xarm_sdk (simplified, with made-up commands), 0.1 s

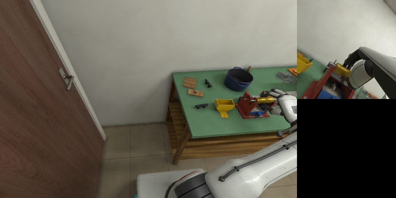R 517 -602 131, 81 -2 -59, 59 -2 81, 33, tips 20 38 176, 34 92 178, 9 93 177, -15 61 80, -31 59 72. Base. Head -5 48. Camera 19 146 767, 67 -6 -74, -9 -100 0
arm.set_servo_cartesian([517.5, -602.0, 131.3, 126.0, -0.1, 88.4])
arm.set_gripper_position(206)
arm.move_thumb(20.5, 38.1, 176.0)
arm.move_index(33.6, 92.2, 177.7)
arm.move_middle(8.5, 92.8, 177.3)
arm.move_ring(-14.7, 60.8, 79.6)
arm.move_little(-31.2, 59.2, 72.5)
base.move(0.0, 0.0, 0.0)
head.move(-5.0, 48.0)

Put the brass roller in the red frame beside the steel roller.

arm.set_servo_cartesian([517.0, -601.9, 126.6, 126.0, 0.0, 88.4])
arm.set_gripper_position(113)
arm.move_thumb(24.1, 74.8, 163.5)
arm.move_index(31.2, 74.1, 171.9)
arm.move_middle(7.8, 77.7, 171.3)
arm.move_ring(-14.7, 60.9, 79.5)
arm.move_little(-30.5, 59.1, 72.5)
base.move(0.0, 0.1, 0.0)
